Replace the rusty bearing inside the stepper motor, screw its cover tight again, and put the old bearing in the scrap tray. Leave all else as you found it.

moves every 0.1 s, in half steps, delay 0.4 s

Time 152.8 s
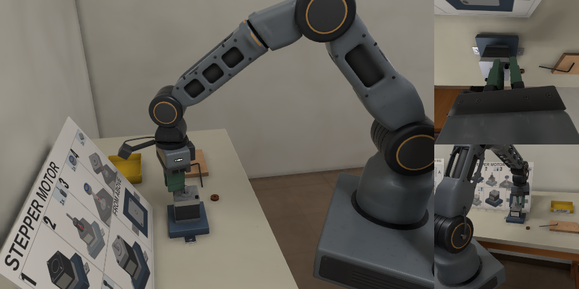C528 R473618423500600500433500574015e544520416

R500500500500382500500
R500500502500384500500
R500500502500384500500
R500500500500384500500
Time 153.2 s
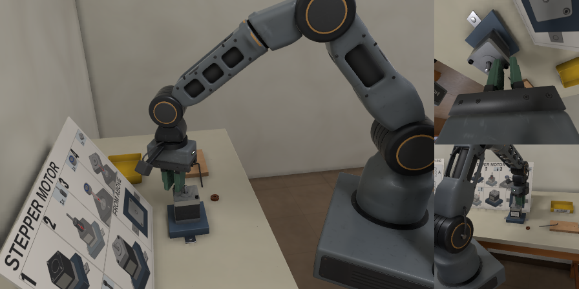C528 R473618423500600500400500505015e544520416

R500500500500392500485
R500500500500434500500
R500500500500488500500
R500500500500550500500
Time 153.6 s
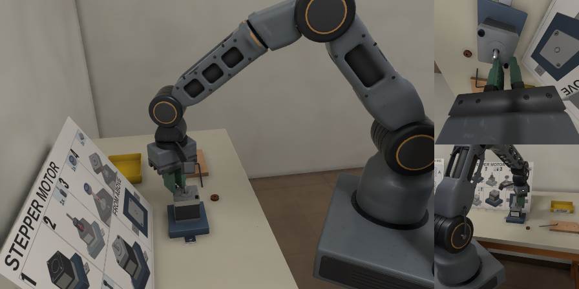C528 R473618423500600500434500425015e544521416

R500500500500596500500
R500500498500612500500
R500500498500616500500
R500500498500616500500
